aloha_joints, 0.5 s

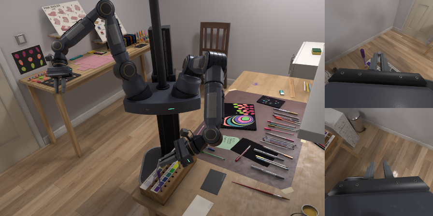R joints 46 -13 -12 113 27 48 -79, 313 -480 347, 60 2 -80, 3 -100 0, 24. L joints 5 65 -5 64 59 62 -123, 642 51 168, 16 -89 -43, -98 -18 0, 8. Torso joints 538. Base. Camera 1304 171 820, -85 -12 -51, -8 99 -10
[0.088, 1.134, -0.080, 1.121, 1.024, 1.079, -2.152, 0.07, 0.802, -0.225, -0.202, 1.976, 0.476, 0.833, -1.387, 0.22, 0.538, 0.000, 0.000, 0.000]

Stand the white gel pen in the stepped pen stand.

[0.004, 1.123, -0.148, 1.118, 0.985, 1.031, -2.077, 0.00, 0.802, -0.224, -0.203, 1.978, 0.478, 0.830, -1.391, 0.22, 0.539, 0.000, 0.000, 0.000]
